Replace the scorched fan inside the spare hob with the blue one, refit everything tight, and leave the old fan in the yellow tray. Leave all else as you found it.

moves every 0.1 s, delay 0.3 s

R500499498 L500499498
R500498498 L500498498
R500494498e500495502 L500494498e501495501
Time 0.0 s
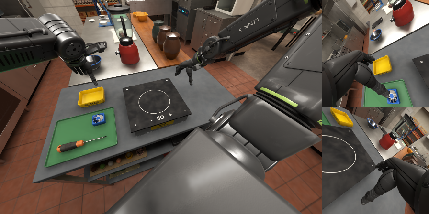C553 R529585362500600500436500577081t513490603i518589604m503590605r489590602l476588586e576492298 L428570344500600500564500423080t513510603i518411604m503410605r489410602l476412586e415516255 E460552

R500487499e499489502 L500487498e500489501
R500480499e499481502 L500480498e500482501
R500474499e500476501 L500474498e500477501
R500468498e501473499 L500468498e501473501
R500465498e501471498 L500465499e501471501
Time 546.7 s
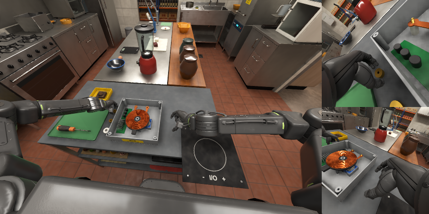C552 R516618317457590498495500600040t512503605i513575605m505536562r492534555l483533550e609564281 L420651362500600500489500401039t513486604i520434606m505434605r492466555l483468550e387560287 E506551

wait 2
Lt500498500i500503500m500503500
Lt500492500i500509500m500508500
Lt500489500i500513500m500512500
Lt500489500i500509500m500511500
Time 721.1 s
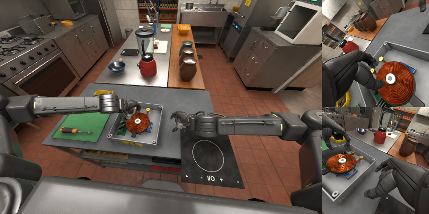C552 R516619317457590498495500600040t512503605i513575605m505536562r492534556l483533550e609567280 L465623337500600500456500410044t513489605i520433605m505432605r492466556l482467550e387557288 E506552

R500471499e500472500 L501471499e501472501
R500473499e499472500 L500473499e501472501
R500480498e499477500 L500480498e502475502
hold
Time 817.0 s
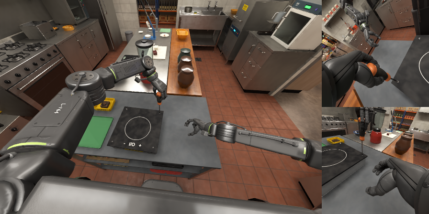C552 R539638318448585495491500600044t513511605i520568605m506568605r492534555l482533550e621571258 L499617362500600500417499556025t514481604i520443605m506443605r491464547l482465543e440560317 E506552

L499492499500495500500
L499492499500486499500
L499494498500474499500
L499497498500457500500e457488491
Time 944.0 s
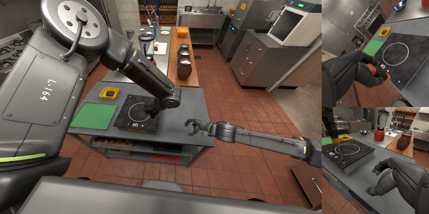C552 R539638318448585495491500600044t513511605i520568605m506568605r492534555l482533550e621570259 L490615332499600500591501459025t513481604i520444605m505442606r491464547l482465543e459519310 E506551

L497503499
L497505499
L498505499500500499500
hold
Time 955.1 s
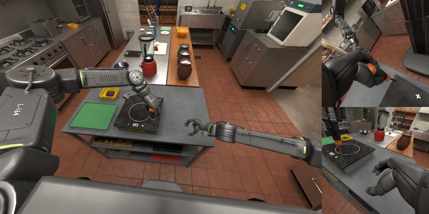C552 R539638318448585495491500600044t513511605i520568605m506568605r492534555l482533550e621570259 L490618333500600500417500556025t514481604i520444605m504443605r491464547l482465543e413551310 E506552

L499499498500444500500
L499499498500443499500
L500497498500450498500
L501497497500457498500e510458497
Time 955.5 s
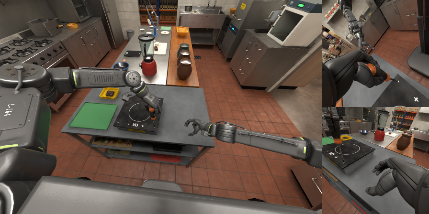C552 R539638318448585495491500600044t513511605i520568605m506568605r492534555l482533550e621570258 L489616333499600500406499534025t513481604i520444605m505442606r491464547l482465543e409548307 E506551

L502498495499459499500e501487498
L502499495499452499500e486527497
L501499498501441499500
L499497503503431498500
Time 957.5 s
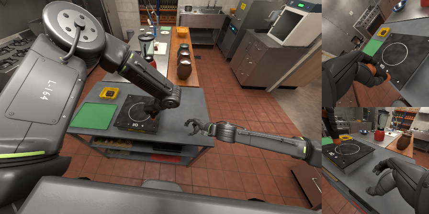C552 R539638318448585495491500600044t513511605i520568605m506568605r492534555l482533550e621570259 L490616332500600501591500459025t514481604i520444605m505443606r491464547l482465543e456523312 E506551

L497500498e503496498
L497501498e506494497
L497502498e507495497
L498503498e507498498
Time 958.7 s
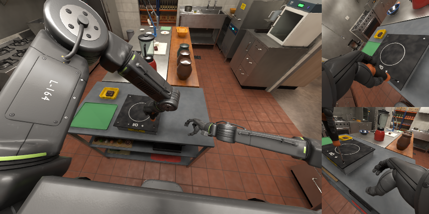C552 R539638318448585495491500600044t513511605i520568605m506568605r492534555l482533550e621570259 L489618332500600500585500447025t512481604i520444605m505442606r491464547l482465543e458521311 E506552

L499500499500561499500e436515503
L499500499500562499500e428523500
L499500498500562499500e422531495
L499500498501562499500e420538489
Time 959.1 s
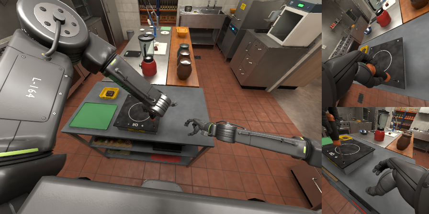C552 R539638318448585495491500600044t513511605i520568605m506568605r492534555l482533550e621570259 L489618333499600499542500409025t512481604i520444605m505442606r491464547l482465543e448520312 E506552

L498500499501562499500e426538483
L497500499501562499500e435533479
L497500500501561499500e454523481
L498500500500554498500e472510486
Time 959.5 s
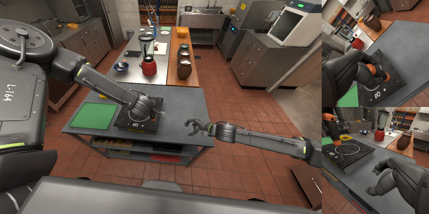C552 R539638318448585495491500600044t513511605i520568605m506568605r492534555l482533550e621570259 L490618333499600499475498403025t512481604i520444605m505442606r491464547l482465543e425529311 E506551

L499500500500546498500
L500500500500540498500e511476500
L500500501501536498500t502480495i499508498e515479503
L500500503501533499500
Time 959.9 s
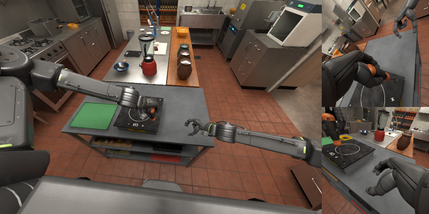C552 R539638318448585495491500600044t513511605i520568605m506568605r492534555l482533550e622570259 L489618332498600499421498438025t512481604i520444605m505443606r491464547l482465543e409536305 E506551

L500500503501531499500
L499500501500531499500
L498500499499538499500
L498500499499547499500
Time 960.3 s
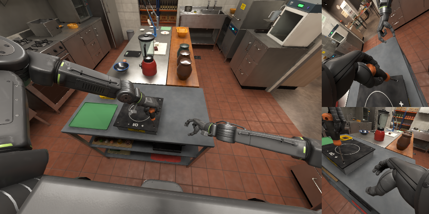C552 R539638318448585495491500600044t513511605i520568605m506568605r492534555l482533550e621570259 L489618333499600501403499474025t512481604i520444605m505443606r491464547l482465543e410531305 E506551

L500500498498552499500
L501500498498551499500e521528514
L501500498498539499500
L501499498499524499500
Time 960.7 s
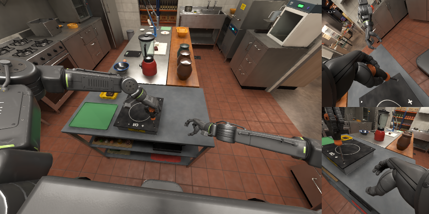C552 R539638318448585495491500600044t513511605i520568605m506568605r492534555l482533550e622570259 L489618333498600501401498517025t513481604i520444605m505443606r491464547l482465543e407544306 E506552

hold
hold
L499500498
hold
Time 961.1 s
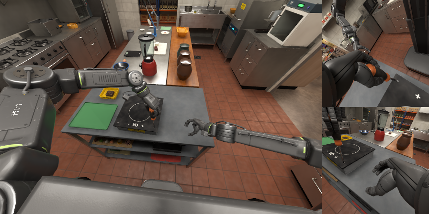C552 R539638318448585495491500600044t513511605i520568605m506568605r492534555l482533550e621570259 L489618333500600500416499555025t513481604i520444605m505443606r491464547l482465543e412551309 E506551

hold
L500497499500499500500
L500493499500497500500
L499492499500490500500
L499493499500479500500e488490493
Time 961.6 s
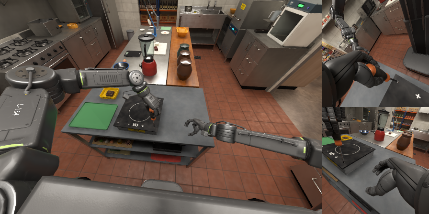C552 R539638318448585495491500600044t513511605i520568605m506568605r492534555l482533550e621570259 L489618333500600500417500556025t513481604i520444605m505442606r491464547l482465543e413551310 E506552

L499497498500464500500e482484489
L499499499500448500500
L500499498500443499500e488461488
L500498498501447498500m500511496
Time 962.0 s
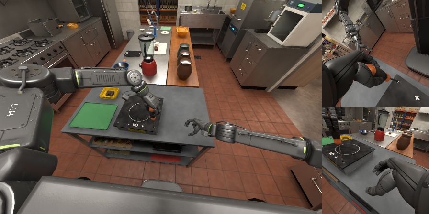C552 R539638318448585495491500600044t513511605i520568605m506568605r492534555l482533550e621570258 L489616333499600500410499544025t513481604i520444605m505442606r491464547l482465543e411550308 E506551

L501497497500455498500e511452496
L501497496499460498500e506474497
L501498495499455499500e492511497
L501499497500445499500
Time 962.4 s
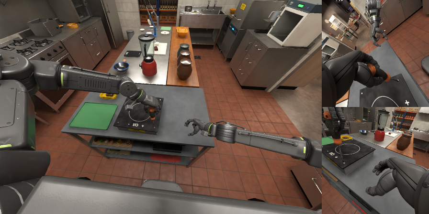C552 R539638318448585495491500600044t513511605i520568605m506568605r492534555l482533550e622570259 L489617333498600501401498487025t513481604i520444605m505442606r491464547l482465543e407539305 E506551

L500498501502434499500
L500495504503428498500e516531514
L501495503504425498500e534517522
L502496501503425499500e557494528
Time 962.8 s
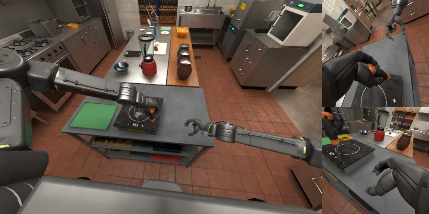C552 R539638318448585495491500600044t513511605i520568605m506568605r492534555l482533550e621570259 L489617331497600497420496440025t513481604i520444605m505442606r491464547l482465543e406537304 E506551

L503498500502425500500e577467527
L501498499502425501500e593447520
L499498500502425502500e597444509
L497496500502425503500e591452499
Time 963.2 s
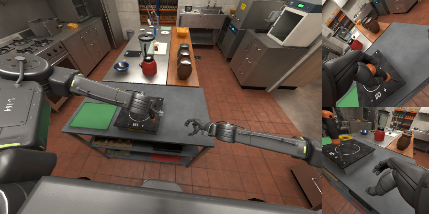C552 R539638318448585495491500600044t513511605i520568605m506568605r492534555l482533550e622570259 L490616332501600498489498401025t513481604i520444605m505442606r491464547l482465543e414544309 E506552

L498496499502432503500e575466494
L498496499501443502500e559477491
L499497499501460501500e540486492
L499498499500476500500
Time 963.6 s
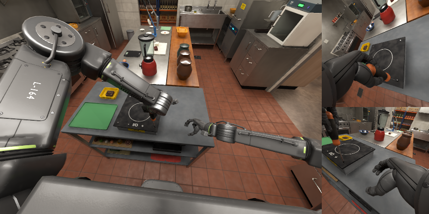C552 R539638318448585495491500600044t513511605i520568605m506568605r492534555l482533550e621570259 L489617332501600499564498423025t513481604i520444605m505442606r491464547l482465543e441528314 E506551

L499499499500489500500
hold
hold
hold
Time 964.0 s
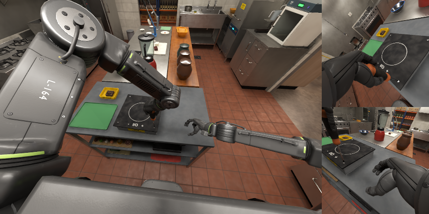C552 R539638318448585495491500600044t513511605i520568605m506568605r492534555l482533550e621570259 L489616332500600500591500458025t513481604i520444605m505442606r491464547l482465543e456522312 E506552

Le504498499
L498500499
L498502499
L498505498500501500500
L498505498500503500500e505502500
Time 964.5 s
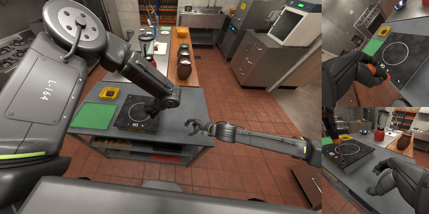C552 R539638318448585495491500600044t513511605i520568605m506568605r492534555l482533550e621570259 L490616332500600500591500459025t513481604i520444605m505442606r491464547l482465543e457522311 E506552

L499505499500508500500
L499502500500521500500
L499501500500534500500
L498501500500544500500e479495500
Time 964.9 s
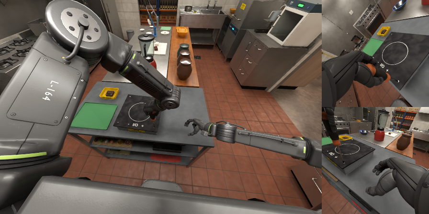C552 R539638318448585495491500600044t513511605i520568605m506568605r492534555l482533550e621570259 L489617332500600500591500459025t513481604i520444605m505442606r491464547l482465543e458522311 E506552

L498501500500549500500e467502503
L498500500500550500500e455509505
L499500499500548499500
L499500499500535499500
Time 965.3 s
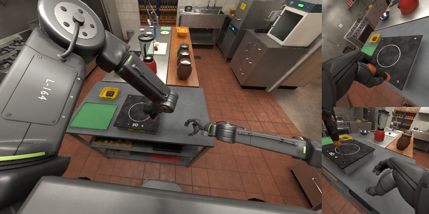C552 R539638318448585495491500600044t513511605i520568605m506568605r492534555l482533550e621570259 L489618333500600500574500433025t513481604i520444605m505442606r491464547l482465543e456520311 E506551

L499500498
L499500498501509500500
hold
hold
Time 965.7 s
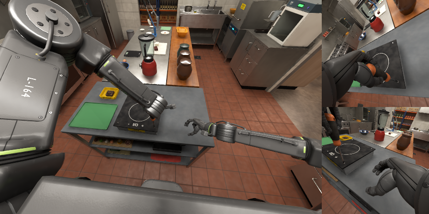C552 R539638318448585495491500600044t513511605i520568605m506568605r492534555l482533550e621570259 L490618333500600500532500405025t513481604i520444605m505442606r491464547l482465543e444521311 E506552

hold
L499500499500507500500e489507502
L499500499500515500500e477511502
L499501499500524500500e465517501
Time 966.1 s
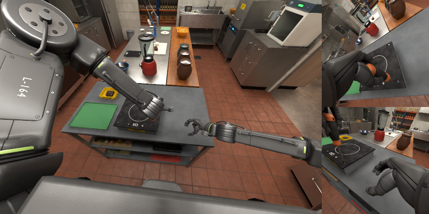C552 R539638318448585495491500600044t513511605i520568605m506568605r492534555l482533550e621570259 L489618333500600500524500403025t513481604i520444605m505442606r491464547l482465543e442521311 E506552

L498501499500530499500e457520498
L498500499500533499500e452523496
L498500499500535499500e451525493
L498500499500535500500e453525491
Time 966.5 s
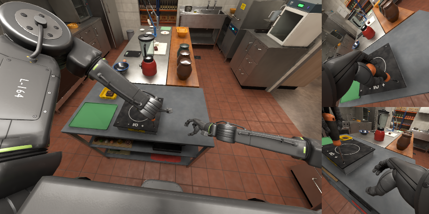C552 R539638318448585495491500600044t513511605i520568605m506568605r492534555l482533550e621570259 L490618333499600500511500401025t513481604i520444605m505442606r491464547l482465543e436523312 E506551

L499500499500535500500e456525489
L499500499500535500500e462523488
L499500500501535499500e466520487
L499500500501535499500e472516488
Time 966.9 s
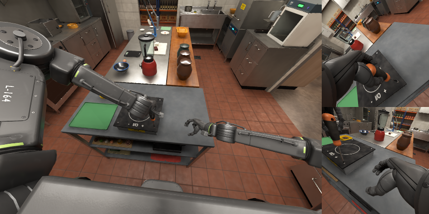C552 R539638318448585495491500600044t513511605i520568605m506568605r492534555l482533550e621570259 L490618333500600500475500403025t513481604i520444605m505443606r491464547l482465543e421530310 E506551

L498501499500535499500e477511489
L499500499500535499500t500481495m500511496e486504492
L499500499500536499500e493498495
L500500500500536499500e501494499
